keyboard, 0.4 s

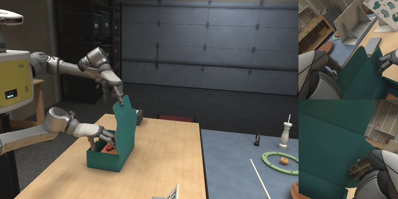R -176 479 872, 43 88 22, 90 -39 -22, 99, tips 9 -7 134, 25 109 136, 6 108 136, -12 111 131. L -160 317 996, 6 100 -4, -77 7 64, 75, tips 9 10 133, 16 -115 133, 6 -47 81, -11 -43 71. Base. Camera 601, 1 29 96, 100 -4 0

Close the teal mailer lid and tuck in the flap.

R> z5 thumb -1 -1 -1 index 0 1 0 middle 0 3 -1 L> a22 f48 w5 k2 l3 x12 index 1 3 1
